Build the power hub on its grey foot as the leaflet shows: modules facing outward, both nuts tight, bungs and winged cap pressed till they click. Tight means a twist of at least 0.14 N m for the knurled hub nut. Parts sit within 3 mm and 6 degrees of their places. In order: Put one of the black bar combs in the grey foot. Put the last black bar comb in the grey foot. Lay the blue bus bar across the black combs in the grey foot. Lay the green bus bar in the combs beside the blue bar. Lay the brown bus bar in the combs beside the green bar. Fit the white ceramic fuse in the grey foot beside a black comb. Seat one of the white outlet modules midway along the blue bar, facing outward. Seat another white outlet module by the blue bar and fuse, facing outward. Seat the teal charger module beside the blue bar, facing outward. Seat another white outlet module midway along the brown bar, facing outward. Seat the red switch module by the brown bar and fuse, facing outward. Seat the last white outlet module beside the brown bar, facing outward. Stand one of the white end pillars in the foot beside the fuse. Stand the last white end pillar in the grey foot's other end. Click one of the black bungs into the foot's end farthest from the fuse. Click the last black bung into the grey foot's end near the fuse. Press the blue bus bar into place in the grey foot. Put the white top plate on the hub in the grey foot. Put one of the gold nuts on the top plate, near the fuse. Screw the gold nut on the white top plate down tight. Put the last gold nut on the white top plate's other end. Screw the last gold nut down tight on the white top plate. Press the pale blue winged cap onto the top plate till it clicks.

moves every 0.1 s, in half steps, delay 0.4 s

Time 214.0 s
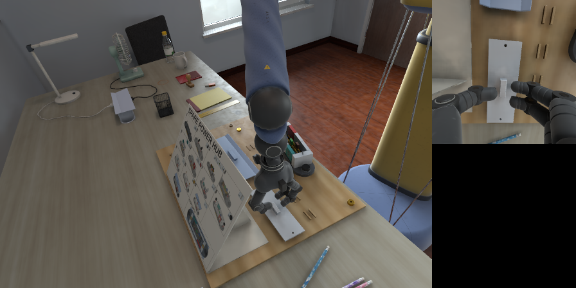C540 R522665363506600504590493542022t500477658i515521660m485521660e523522453

R502496500
R502500500
R502512500500502500500
R504524499
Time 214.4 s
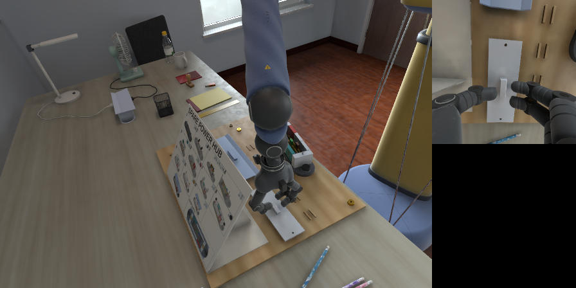C540 R522665363506600503590493542022t500477659i515521660m485521660e523522453

R504526499
R502520500
hold
hold
hold
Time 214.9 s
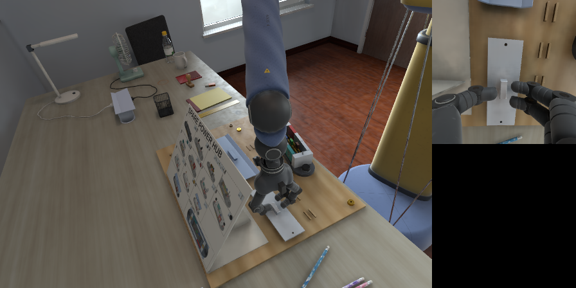C540 R522668363507600504591492542022t500477659i515521660m485521660e524525452

hold
R502498500
hold
hold
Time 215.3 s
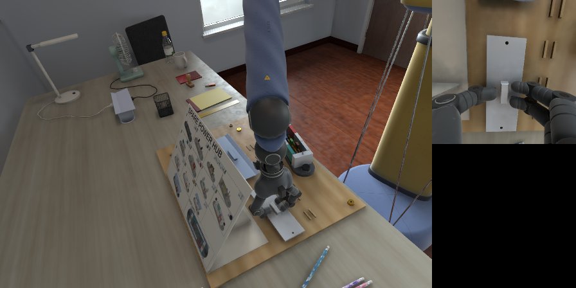C540 R521670363506600503591493542022t500477659i515521660m485521660e525526452

R504480499
R505464505502502500500
R506452527504506499500
R513452557506510499500
R520456586508516499500
R527464607512520498500e471478572
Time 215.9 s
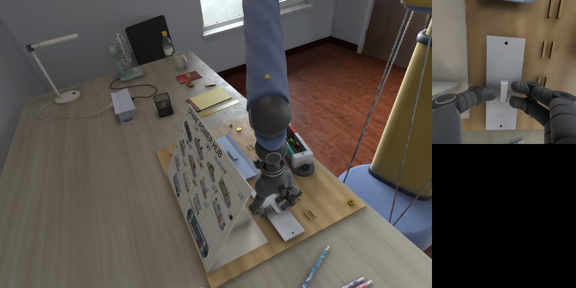C540 R522667363506600504591493541022t500477658i515521660m485521660e524524453

R526468613514522498500
R526468613514522496500
R529470617514522496500
R529470617513522494500
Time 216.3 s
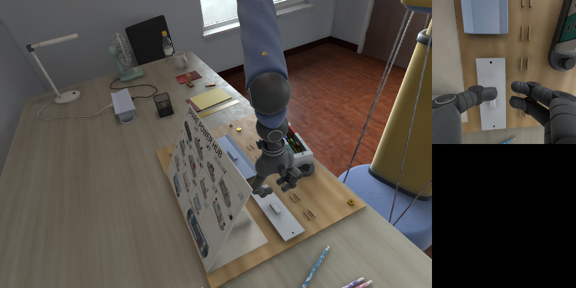C540 R525659380507599508595491531022t500477659i515522660m485521660e517518467

R527468615515522493500e484482579
R527470615515522493500e485456567
R529470615513522494500e487456569
R528468613513522494500e492474576
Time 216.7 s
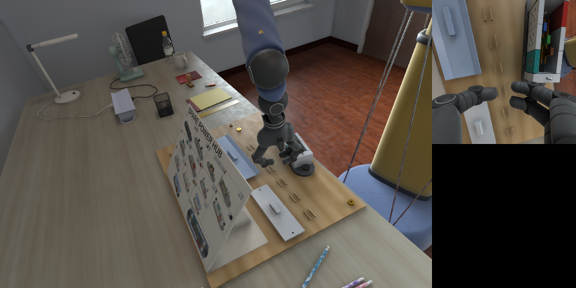C540 R531652404511598514598487515022t500477659i515522660m485521660e512515486

R526472613513522492500e495482584
R525478603511520492500e496470565
R519494582509514494500e498472549
R515506552505508495500e500494526
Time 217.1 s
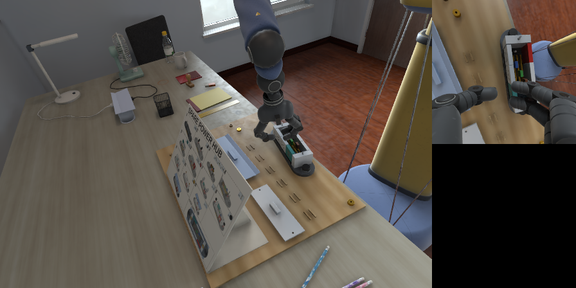C540 R536646428517596520599483498022t500477659i515522660m485521660e510508502

R508510525e502508510
hold
hold
R504498501
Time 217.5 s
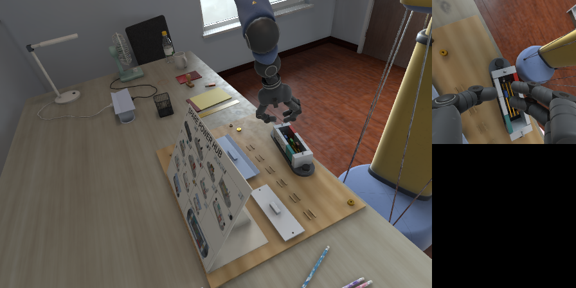C540 R540645445523595523597480486022t500477659i515522660m485521660e509503514

hold
hold
hold
Rt500496506i500496502m500496502
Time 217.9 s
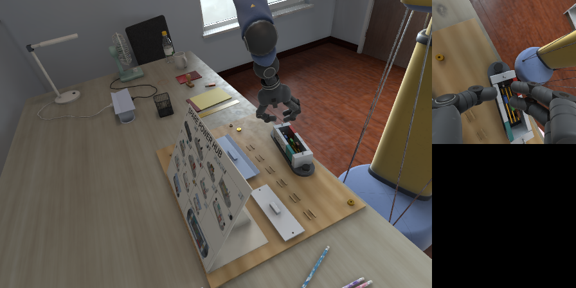C540 R540646446524594524597479486022t500477659i515522660m485521660e510503514

Ri500503503
Ri500509503m500496501
Rt500498502i500509504m500496502
Ri500509503m500495501
Ri500510503m500495502
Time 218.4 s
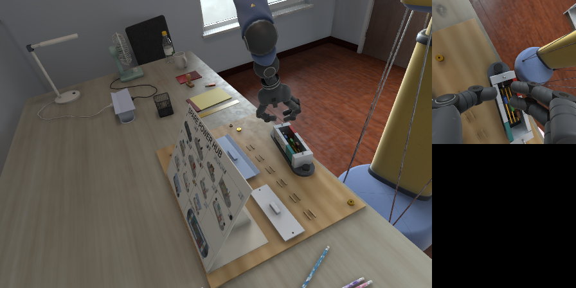C540 R540646446524594524597479486023t500474662i515520661m485520661e510503515

Ri500510502m500495501
Ri500510502m500495501
Ri500507502m500495501
Ri500505502m500495501
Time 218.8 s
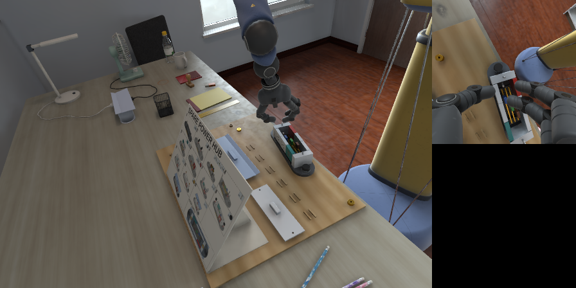C540 R540646446524594524597479486028t500472665i515531665m485514663e510503515

Ri500504502m500495501
Ri500504502m500495501
Rt500501499i500496502m500495500
Ri500504502m500495501
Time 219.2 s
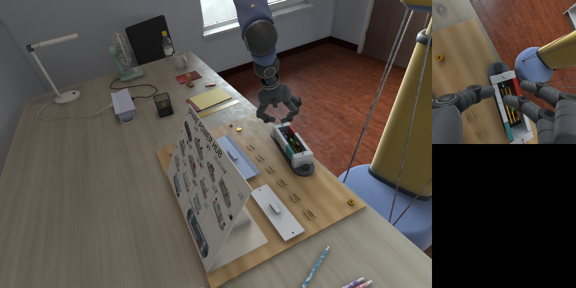C540 R540646446524594524597479486032t500471665i515542668m485509665e510503515

Rm500495500
Ri500507501m500497501
Ri500505501m500500502
Ri500504501
